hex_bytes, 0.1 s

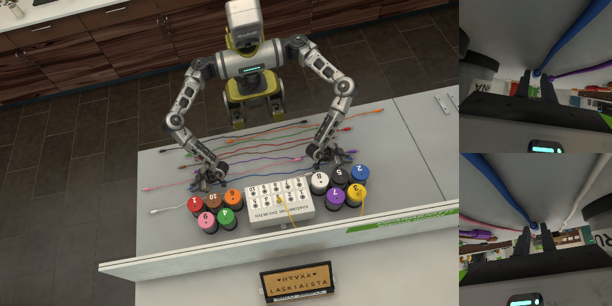R -406 1333 584, -78 62 -9, 11 0 -99, 21. L 329 1334 676, 78 62 10, -12 -1 99, 21. Base. Camera 1351, -15 86 49, 99 17 0

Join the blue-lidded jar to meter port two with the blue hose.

7FF7FE805800800800CE2805802805800800800CE1800800800
